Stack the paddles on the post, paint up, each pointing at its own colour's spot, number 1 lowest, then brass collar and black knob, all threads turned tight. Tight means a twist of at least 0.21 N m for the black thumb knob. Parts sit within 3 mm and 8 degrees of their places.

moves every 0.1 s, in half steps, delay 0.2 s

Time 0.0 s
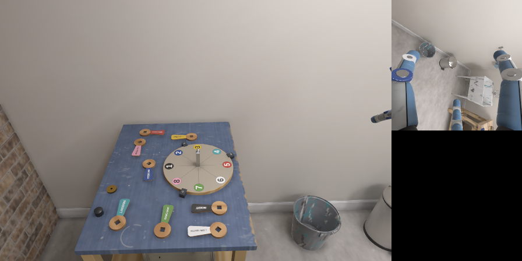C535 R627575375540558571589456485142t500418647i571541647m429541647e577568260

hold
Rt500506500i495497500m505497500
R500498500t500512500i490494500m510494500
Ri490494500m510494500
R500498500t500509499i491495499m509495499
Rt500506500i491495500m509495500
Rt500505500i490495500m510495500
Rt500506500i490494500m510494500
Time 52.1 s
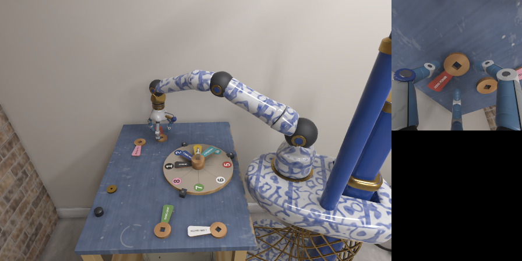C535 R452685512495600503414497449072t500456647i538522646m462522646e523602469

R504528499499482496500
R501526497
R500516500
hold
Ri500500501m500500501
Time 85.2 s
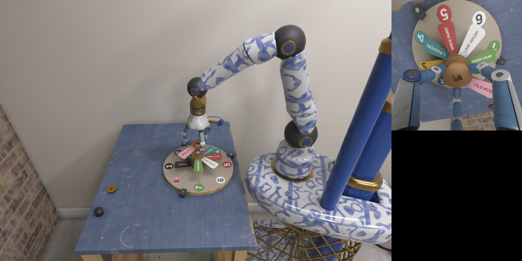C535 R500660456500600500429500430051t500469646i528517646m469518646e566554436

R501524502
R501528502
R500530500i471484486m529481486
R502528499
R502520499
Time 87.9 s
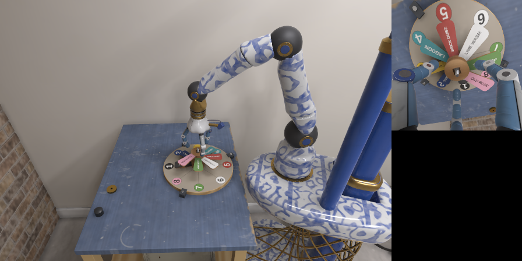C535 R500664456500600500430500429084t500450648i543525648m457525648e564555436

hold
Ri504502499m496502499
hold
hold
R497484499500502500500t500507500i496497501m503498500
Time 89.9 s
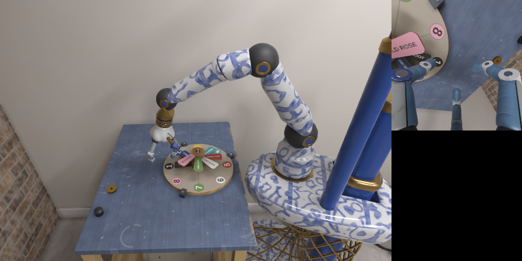C535 R459661441477597503403477499069t500450647i533519640m466519641e545565426

R439524480485542516500t500511489i499499499m502499498
R441526479483540517500t500509497i493496496m507496496
R442530481482540515500t500498501i499500499m500500499e467536480
R441536484482540515500t500500499i500500499
R440542482480540516500t500500495
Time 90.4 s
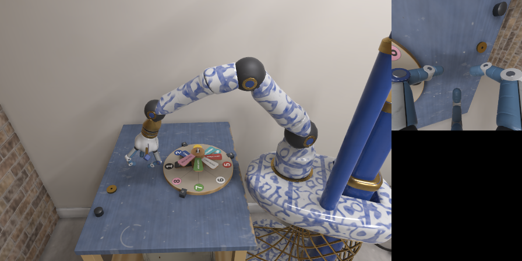C535 R441666435465594502415467540050t500467637i528516635m472516635e536573422

R442544481478538515500
R444546482480534514500t500501498
R447546483481530513500
R456540484483524511500
R464532488486518507500
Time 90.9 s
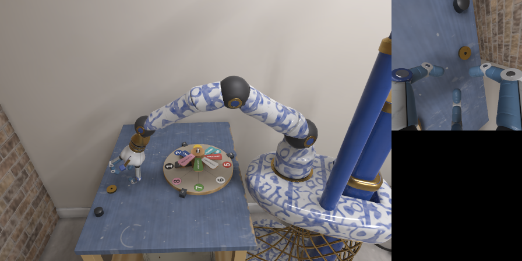C535 R425677430454589500439469573050t500467634i528516634m471517634e525586418

R472522493491512505500
R482516496496506506500
R491508499
R497502499
R500500500500500500500
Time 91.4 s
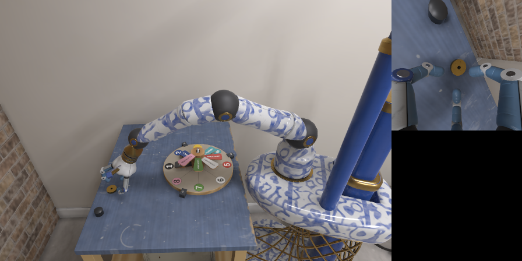C535 R415685426449586498453474585050t500467634i528516634m471517634e519595417

hold
R498498501t500502499i498499499m503498499
R485500499501500502500t500508499i493496499m507495499
R468504499500500504500t500511499i490494499m510494499
R451508501500500506500i490494499m510494499
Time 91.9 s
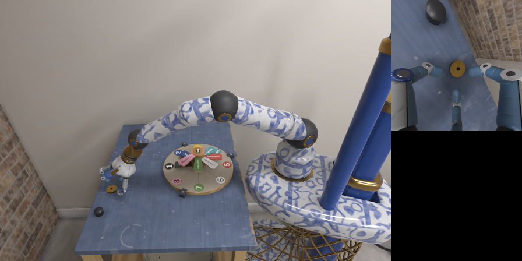C535 R414685426448586498453474585048t500468634i527516633m472516633e519596417

R443510502501500508500t500507500i495497500m505498500
R449518502499502509500t500502499i498499499m502499499
R462526501t500506497i494496496m506496496
R479526501t500499500i499500500m501500500
R494524500t500503498i493496497m506496497
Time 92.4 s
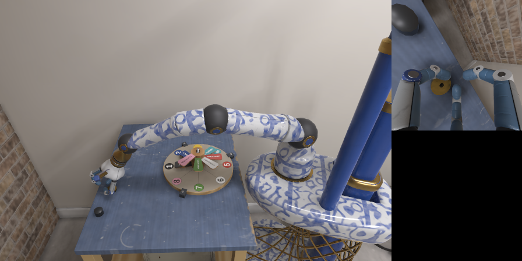C535 R402689426444583498455472585025t500480633i518510632m482510632e513608419

Rt500499501i502501502m498501502
R501504502
Rt500498502m497502502
Rm497502502
R503504501t500496502i503502501m495503502
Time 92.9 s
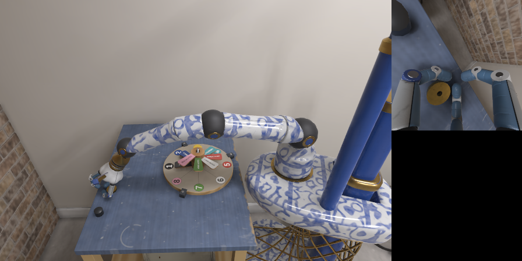C535 R400693426443582498455472585020t500481632i516509632m485509631e511614420

R513504501500500496500i502501500
R528504500500500489500t500496501m495502501
R540504500501500485500m496501501
R552506502501500480500t500497501
R558506502502500476500
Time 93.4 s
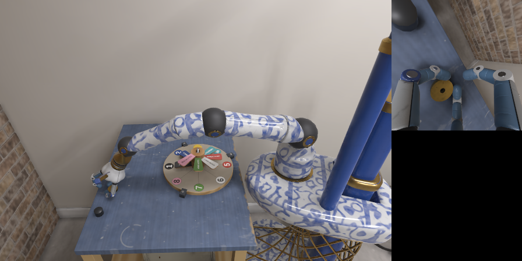C535 R404693427447585498454474585027t500479632i518510632m481512633e512612419

R560504501501500474500m498499501
R555504503502500476500
R546506502501498478500m498498501
R537506501500500483500t500499501
R526504501500500489500
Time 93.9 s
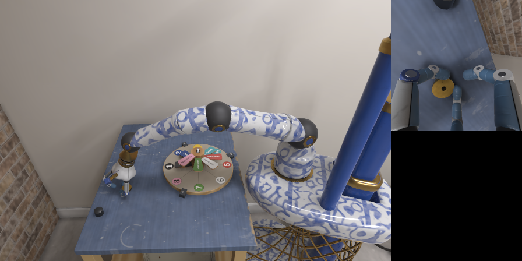C535 R419693427465594499450483585028t500478633i518510632m481512633e515605417

R515504499502500493500m498498501
R506504500
hold
Rt500499501
Rm499499501
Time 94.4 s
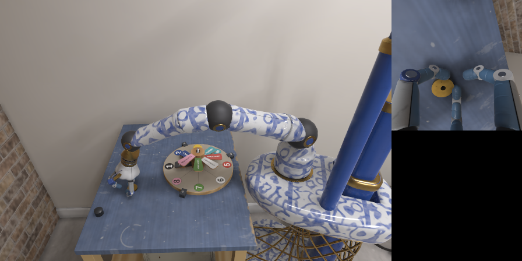C535 R423694427472596499449486585028t500478633i518510632m481511632e515603417

R503498501499498498500t500494501i505503500m494502501
R503484501501496497500t500486503i509506500m488505501
R503470501504488492500t500485502i510506502m486507502
R513472500506474483500t500493500i507504501m494505500
R524484502508462476500t500500499m499502500
R529494502507458474500t500503499m502500500
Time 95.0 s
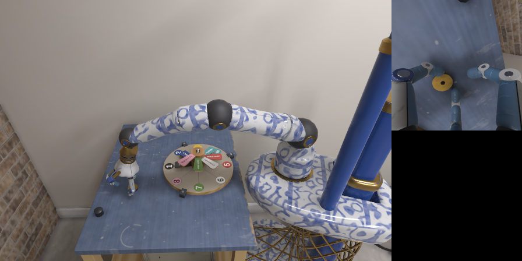C535 R424689427477597499442487580051t500465635i527516633m470515634e516603417

R527508503505460474500
R520524501502470478500m501500500
R511530502499480485500
R506530500500490494500
R502522499
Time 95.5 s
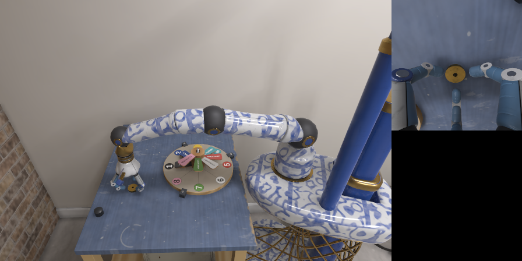C535 R431692428499600500417499556051t500467634i529517634m471516634e512611422

R500510500
Ri500500501
hold
Rm500500501
Rt500504500i496497500m505498500
R500510500t500510500i491495500m509495500
R500512500t500512500i489494500m511494500
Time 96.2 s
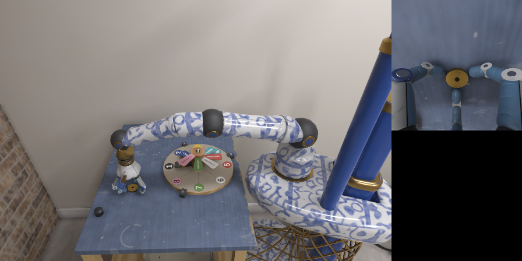C535 R432694428500600500416500554050t500467633i528517633m471516633e511614423

R500512500t500508500i490494500m510494500
Rt500502500i499499500m501499500
Rt500505497i494497496m506497496
Rt500509495i489494493m511494493
Rt500511494i487492492m514492492
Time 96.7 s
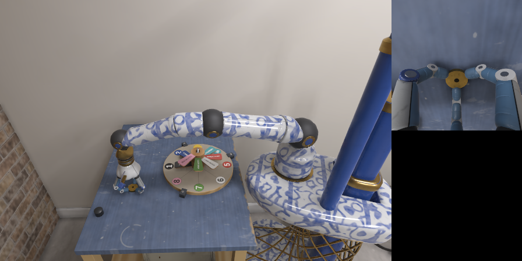C535 R431695428500600500416500554034t500475633i522512633m478512633e511615423

hold
R501502502
R505482502m513492493
R515458507500498500500
R535436515500492500500e528424483
R558434523500488500500e542402482
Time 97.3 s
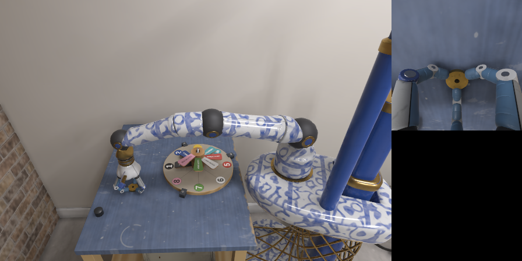C535 R432694428500600500416500554033t500476632i521512632m479513632e511613422

R575442530500484500500
R583450533500480500500
R585454534501478497500
R587456534501476497500
R588460536501476497500
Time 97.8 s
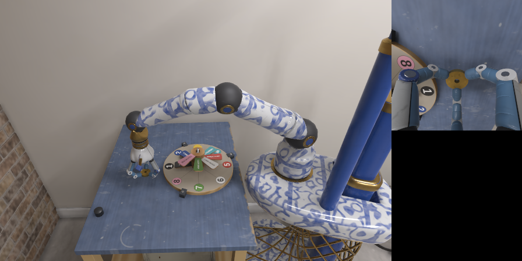C535 R448678435499600500410499543033t500476633i521512632m479513632e523587420

R589462537501476497500
R589468537501476497500
R591472539501476497500
R591478539501478497500
R589482537499480498500
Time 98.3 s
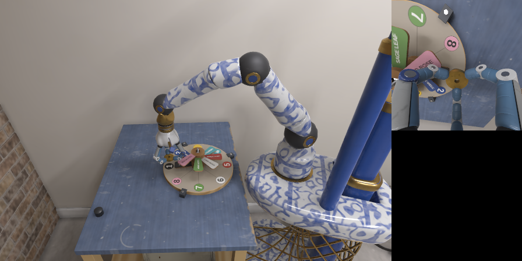C535 R472668445499600500402499522033t500476633i521512632m479513632e542568425

R581488534499484498500
R571494529501488497500
R551498522501492497500
R531498514
R515498507
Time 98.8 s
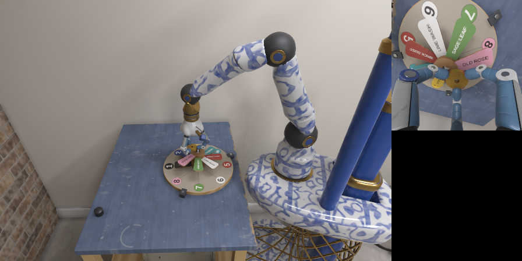C535 R495665454499600500400499505033t500476633i521512632m479512632e559557431

hold
hold
R498500501
R500502500
R500504500i487493493m512492493
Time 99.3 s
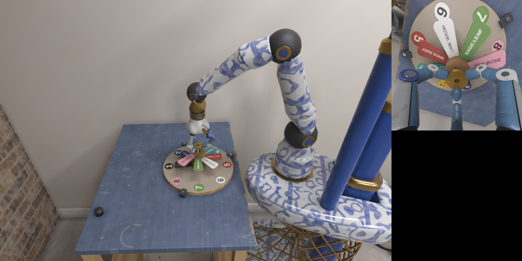C535 R499665456500600500400500503033t500476633i521512632m479512632e562556432

R500506500
R500508500
R500510500
R500510500
R500510500
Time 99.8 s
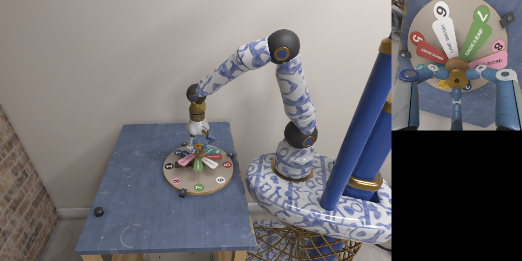C535 R499666456500600500400500503033t500476633i521512632m479512632e561556432

R500510500
R500510500
R502510499
R502510499
R500510500
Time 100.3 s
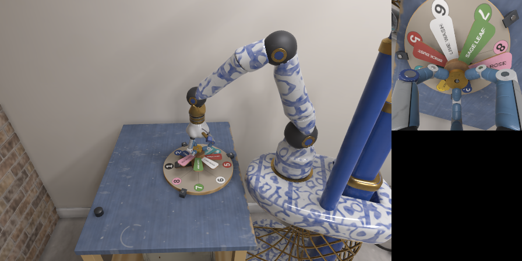C535 R499669456500600500400500503033t500476633i521512632m479512632e559557432

hold
R500504500
hold
hold
Rt500507496i492496496m508495496
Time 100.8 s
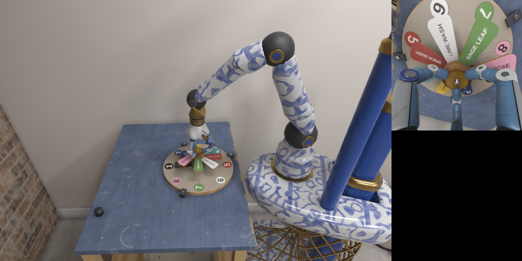C535 R499671456500600500400500504033t500476632i521513632m479512632e558558432

R500500500t500501500i498499500m502499500
R500498500t500499500i501500500m499500500
Rt500498500i501501500m499501500
R501498502t500498499i502501499m499501499
R501492502t500497500i502501500m498501500
R500472500t500493501i506504502m494503502
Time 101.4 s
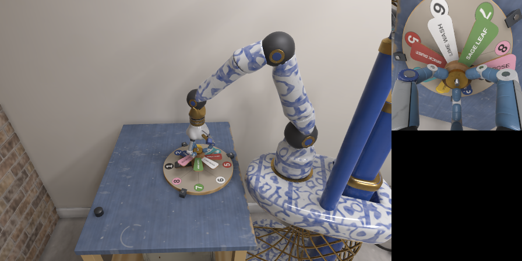C535 R499671456500600500400500503036t500475633i522513632m477513632e558558432

R493454494501504502500i505503502m495503502
R468454478502510506500i504502501
R439466461502516510500
R421484448500520513500e472512472
R413498443500520517500
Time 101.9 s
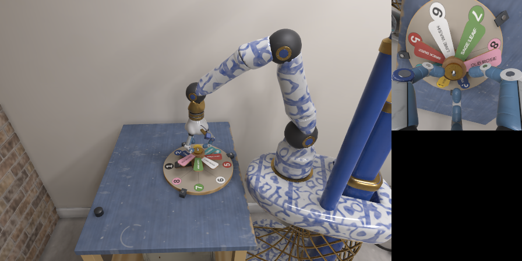C535 R496663454498600501400498507049t500468633i528517634m472516634e562556431

R409504440499522520500
R412506441497524520500
R412506441495524521500
R409506440493524522500
R410508442489526523500
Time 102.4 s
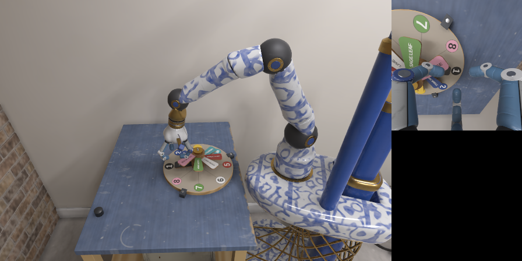C535 R472661438484599502405484527050t500467634i528516634m472516634e552561423

R412512441488526524500
R412518441486524525500
R413524443485522523500
R413530445482522521500
R416536446481522522500
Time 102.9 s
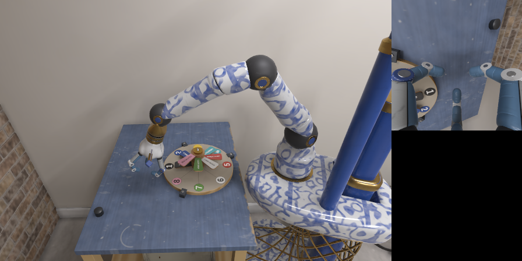C535 R447664422465594499419470551050t500467634i528517634m472517634e541570415

R417542448480520520500
R419546449481518518500
R422546452482516515500
R433540457484512514500
R448530468487508511500
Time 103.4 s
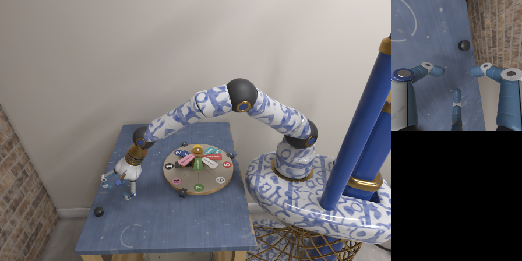C535 R423674407449586493436468570050t500467634i528517634m472517634e528585410

R465522481492504507500
R481512490
hold
R500498500499500503500
hold
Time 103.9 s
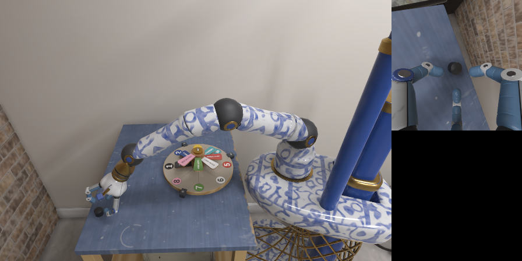C535 R411681398443582489443471577050t500467634i528517634m472517634e521597408

hold
R487502500501500502500t500503499i498499499m502499499
R471504498500500504500t500509499i493496499m507496499
R457508495498500507500t500512499i490494499m510494499
R451508495498500507500i490494499m509494499
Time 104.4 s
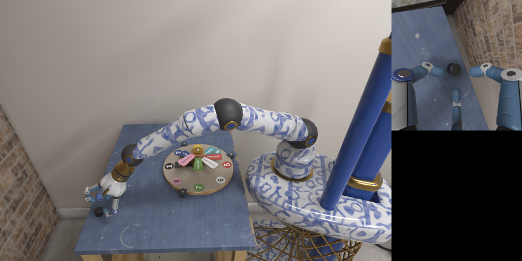C535 R410681398442581489444470577049t500468633i528516633m472516634e520598408

R452514497498502507500t500506500i495497500m505497500
R460522496498502507500t500500499i499500500m501499500
R476532498t500502499i497498498m504498498
R494538500t500499500i499499500m502499500
R500532500t500500499i497498499m503498499
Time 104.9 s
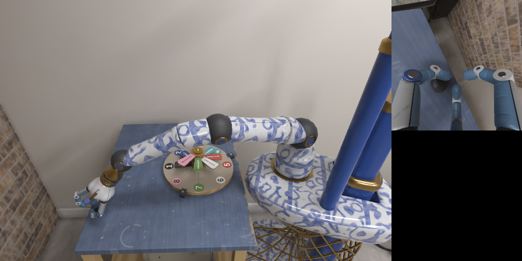C535 R398685397438577488446468578026t500480632i518511633m482511633e514613409

R503522501t500504498i493496496m507496496
R501512502t500501500i499499499m502499499
Rt500500501i502501501m498501501
Rt500498503
hold
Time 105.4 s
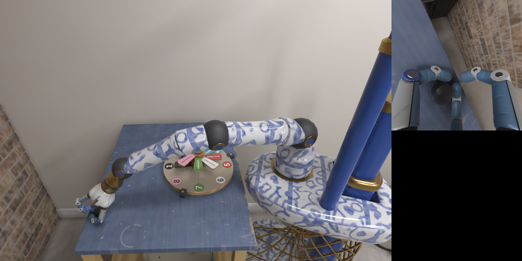C535 R397692397437577488446468578016t500482631i513507630m487507630e513617410

R502502499t500496502i503502501m495503502
R513502501502500493500
R527504505502500489500t500496501m495502502
R541504508503500484500m496501501
R552504508505498479500
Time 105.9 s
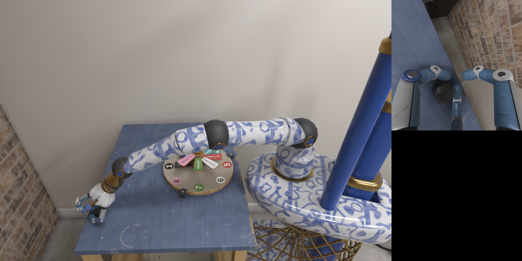C535 R398692397439578488446469578025t500479633i518510632m483511632e513616410

R557504511506498476500t500498500e513472484
R560504512505500474500
R562504511505500474500
R559504510505500474500m498499500
R553502510504500477500t500500501
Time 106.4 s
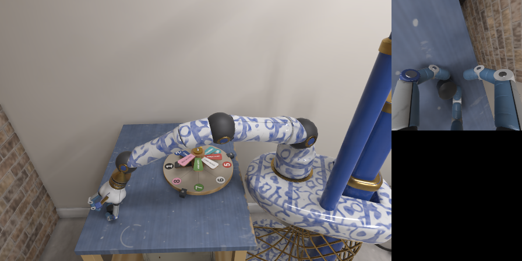C535 R412693400454588491440476577029t500477633i519511632m481512633e517608407

R547502510503500480500
R534502506503500486500t500501499i498499499m502499499
R523502504503500490500t500504498i495497498m506497498
R511500502t500505497i493496496m508496496
Rt500505498
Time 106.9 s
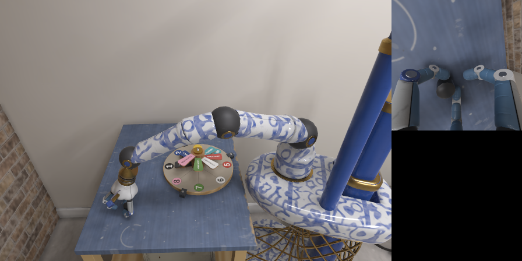C535 R426693402471595494437485576029t500478633i519511632m480511632e519602406

Rt500501500i499500500m501499500
Rt500499501i503502502m498501502
R500498500t500494502i507504503m493504503
R500486500502494499500t500490502i511506503m490506503
R500474500504486499500t500489501i511506502m489506502
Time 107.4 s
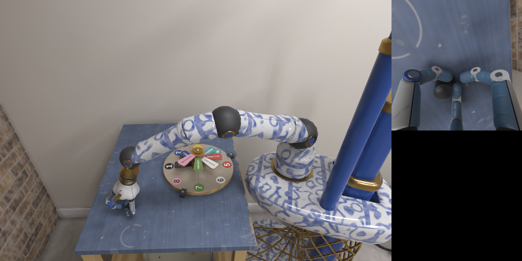C535 R427694403473596495436486576018t500482631i514508630m486508630e520602405

R502472499509468495500
R504478500514452493500t500496500m496503500
R507484502514444493500
R508486504514440491500
R510490503514438491500
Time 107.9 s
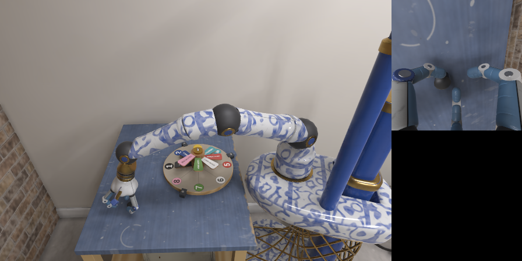C535 R428688402477597496420484558044t500470632i526515633m474515633e519601407

R511492502511440489500
R512492504509438490500
R512494504509438490500
R514494503508438488500
R514496503507440489500
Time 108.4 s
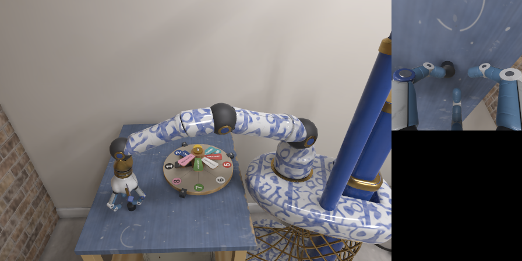C535 R431686403488599497401488502045t500469633i526515633m474515633e517603411

R512502504505442490500
R510510503503448490500
R507524502502464493500
R503536501500482496500
R502536499
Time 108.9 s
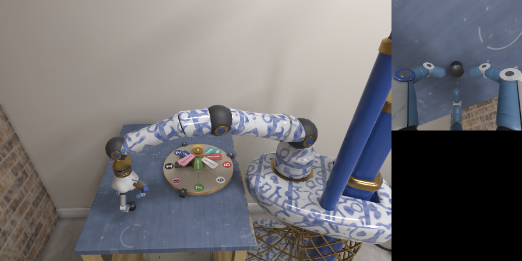C535 R435686404498600500414498448045t500469633i526515633m474515633e515607414

R500532500
R500518500
hold
hold
hold
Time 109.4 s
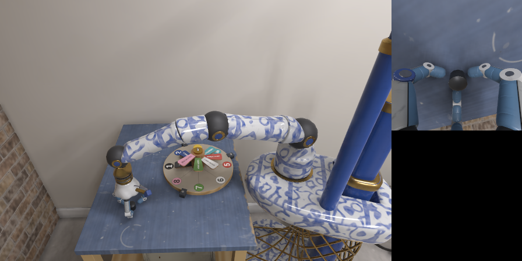C535 R435694404500600500419500442045t500469633i526515633m474515633e513612415

hold
Rt500501500i497498500m502498500
Rt500506500i492496500m507496500
Rt500510500i489494500m510494500
Rt500512500i489494500m510494500
Rt500511500i495497499m509495500
Rt500499499i496498497m503498498
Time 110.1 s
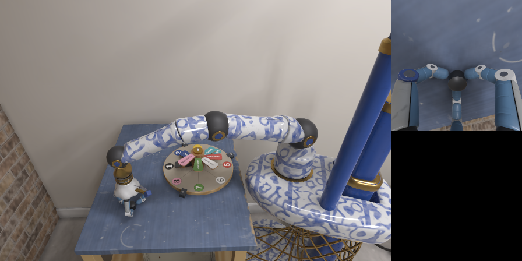C535 R435694404500600500419500442030t500476633i519511633m480511633e513612415

Rt500503495i490494491m510494492
Rt500507492i483490486m515490486
Rt500511492i483491487m517491487
Rt500510494i483492489m516492489
hold
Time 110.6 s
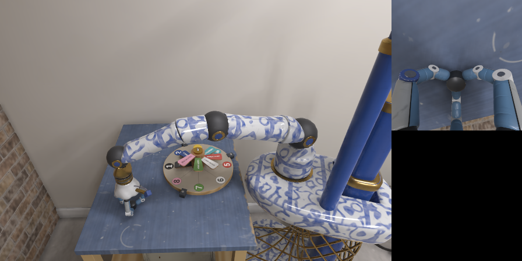C535 R435694404500600500419500442026t500478631i518509632m482509632e513612415

hold
R505474502e508480493
R512448508500494500500
R533438526500474500500
R555438546500450500500
R572442556500432500500
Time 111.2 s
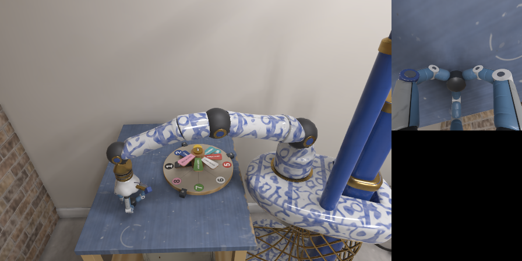C535 R436689405500600500420500440026t500478631i518509632m482509632e515607414

R580452560500424500500
R579458562500416500500
R579458564501412497500
R579462564501410497500
R579466564501410497500
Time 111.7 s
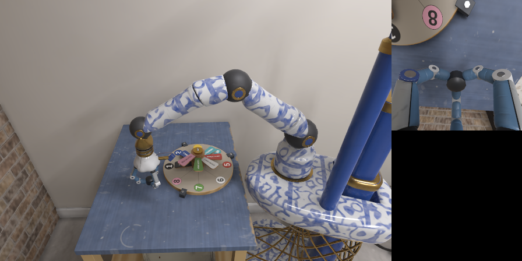C535 R455675420499600499470499405026t500478631i517509632m482509632e530579424

R582470565501410497500
R582474565501410497500e566454535
R583478567499412498500
R583484567500418500500
R580490566502430499500t500510495m517492488
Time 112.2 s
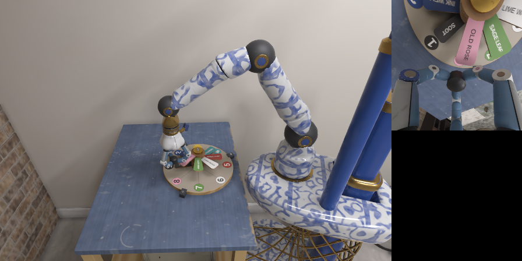C535 R477666438499600500552500415026t500478631i517509632m482509632e548563436

R570494557501444497500
R555496544501460497500
R537498531499476498500
R518498515499490498500
R506500504
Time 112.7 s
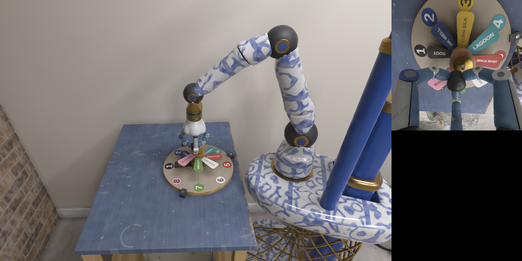C535 R497664454499600500591501460026t500478631i518509632m482509632e564555442

hold
hold
hold
R498502501
R496504501
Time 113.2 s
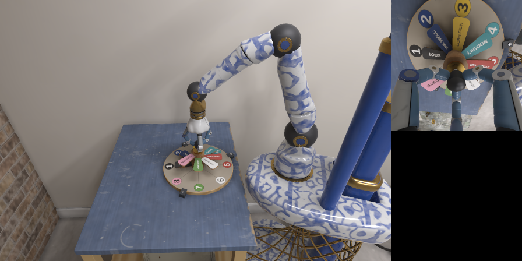C535 R500664456500600500593500464026t500478631i518509632m482509632e565555442

R499508503
R501510502
R500510500
R500510500
R500510500
